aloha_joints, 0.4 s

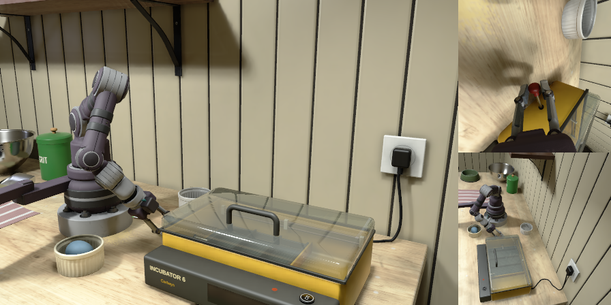R joints 20 56 -27 116 -64 19 -18, 219 3 41, 18 63 -75, 0 77 64, 23. Camera 740 -609 405, -50 83 -24, 86 52 0
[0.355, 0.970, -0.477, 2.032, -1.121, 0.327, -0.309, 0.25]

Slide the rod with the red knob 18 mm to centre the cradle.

[0.355, 0.969, -0.477, 2.032, -1.122, 0.328, -0.309, 0.00]
